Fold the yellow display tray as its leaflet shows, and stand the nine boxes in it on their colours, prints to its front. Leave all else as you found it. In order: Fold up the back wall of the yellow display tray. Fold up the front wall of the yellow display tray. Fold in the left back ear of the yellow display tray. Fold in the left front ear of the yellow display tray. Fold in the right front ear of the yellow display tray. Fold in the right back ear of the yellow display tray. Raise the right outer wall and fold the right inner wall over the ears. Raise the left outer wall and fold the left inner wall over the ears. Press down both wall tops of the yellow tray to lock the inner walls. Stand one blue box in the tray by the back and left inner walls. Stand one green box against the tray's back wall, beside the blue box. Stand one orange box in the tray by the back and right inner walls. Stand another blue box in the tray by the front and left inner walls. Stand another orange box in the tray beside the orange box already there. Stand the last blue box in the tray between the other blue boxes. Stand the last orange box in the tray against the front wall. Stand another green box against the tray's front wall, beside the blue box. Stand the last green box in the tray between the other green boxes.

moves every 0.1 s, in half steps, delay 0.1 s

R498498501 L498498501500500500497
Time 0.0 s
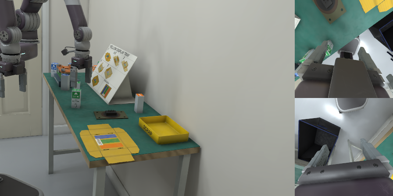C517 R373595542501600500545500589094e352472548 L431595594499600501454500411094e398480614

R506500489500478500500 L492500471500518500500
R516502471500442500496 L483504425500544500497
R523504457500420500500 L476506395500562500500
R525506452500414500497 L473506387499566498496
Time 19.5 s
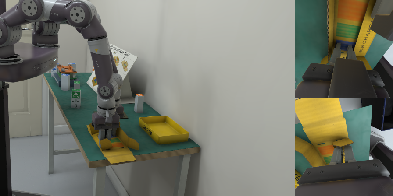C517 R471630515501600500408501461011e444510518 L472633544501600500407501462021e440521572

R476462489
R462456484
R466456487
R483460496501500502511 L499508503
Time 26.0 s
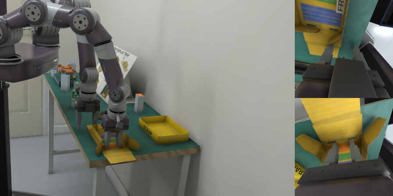C517 R478632519496599511408500461034e446515518 L447630549500600500409500459058e430508570

L528498444
L519498454
L508498479
hold
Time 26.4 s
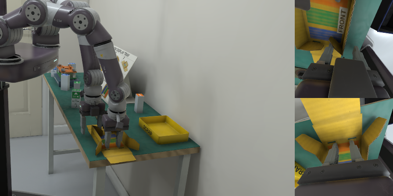C517 R478632519496599511408500461034e446515518 L453630540500600500409500459058e430512567

hold
L501500502500500500460
L501500502500500500460
L500498500500500500464
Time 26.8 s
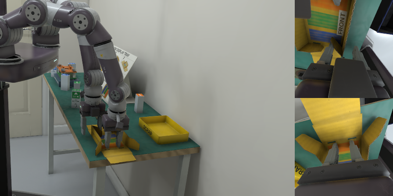C517 R478632519496599511408500461034e446515518 L453630538500600500409500459044e430512566

hold
R494512502 L499500503
hold
L498498501500500500540
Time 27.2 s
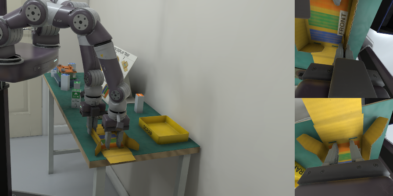C517 R479632519496599511408501461035e446515518 L453630538500600500409500459009e430512566

L498498501500500500540
L498498501500500500539
hold
L501500502
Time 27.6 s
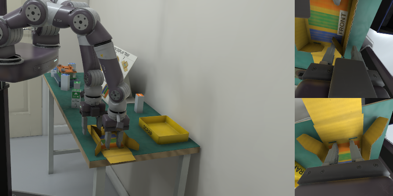C517 R479632519496599511408501461035e446515518 L453629538500600500409500459052e430512566

hold
L493498518
L477494547
R494502502 L475474552
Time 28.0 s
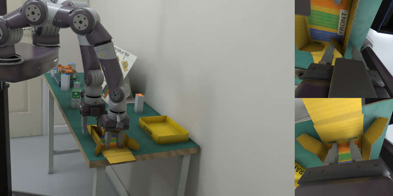C517 R479632519496599511408501461035e446515518 L453629540500600500409500459052e430512567

R494488502 L489440529
R489460494498500501494 L517430504497500499490
R482426479495498498500 L549452487489500496500
R471418464492498497494 L570484480487500495493
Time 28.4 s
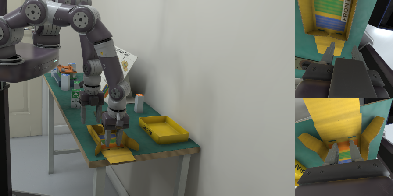C517 R478628518496599511408500461028e445511518 L452620546501600499409500459042e429501572

R463428451492498497500 L574512481487500495500
R453452437492498497494 L556540484489500494500
R443478424490498498500 L526568491
R442506427491498500497 L504570498
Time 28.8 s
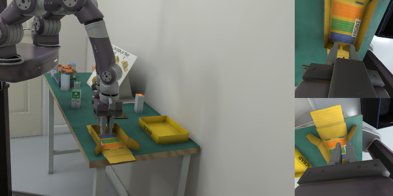C517 R471614508499600505408501460016e437496513 L466622542504599490409499459035e435506574

R450532439493498499500 L496550502
R465534461 L499528503
R482518484 L499520503
L499516503
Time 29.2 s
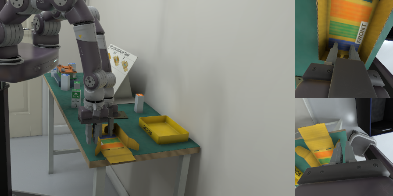C517 R461618495500600501409501459013e434497505 L467633541505599489409500459035e437516573

hold
hold
hold
hold
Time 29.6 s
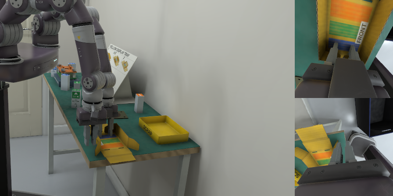C517 R460619494500600500409500459013e435498504 L467633541505599489409500459035e438516573

R502498499 L499516503
R504500498
hold
hold
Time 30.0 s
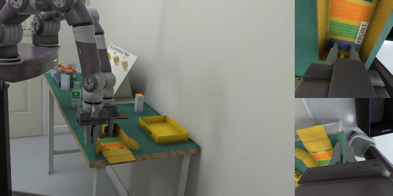C517 R460619494500600500409500459013e435498504 L467633541505599489409500459035e438516573

R501498502
hold
R498514501
R496540500 L499512503
R513546505500502500507
R545532513
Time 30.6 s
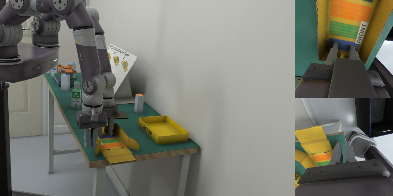C517 R460623494500600500409500459013e436501503 L467633541505599489409500459035e438516573

R561518524500500500528 L499512503
R556516533
R533504536499500498512
R504498544499500498500
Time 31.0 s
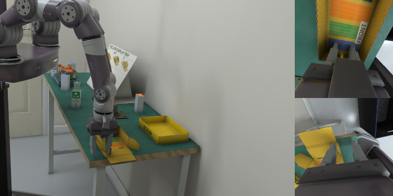C517 R470628497499600500409500459045e441509507 L467633541505599489409500459035e437516573

R484498553
R475498559
R481498546
R490498522
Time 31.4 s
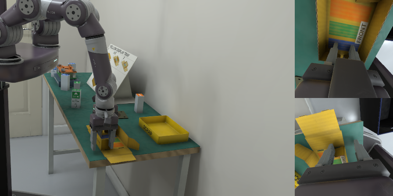C517 R469628508500600500409500460058e442507514 L467633541505599489409500459035e438516573

R498498505500500500460
R499500503500500500460
R498500501501500502468
hold
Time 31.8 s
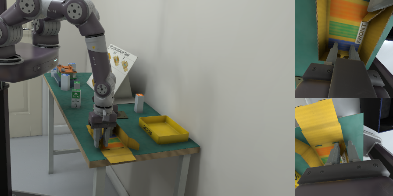C517 R468628511500600500409500460018e442507516 L467633541505599489409500459035e438516573

hold
hold
R501498502499500498540
R501498502499500498540
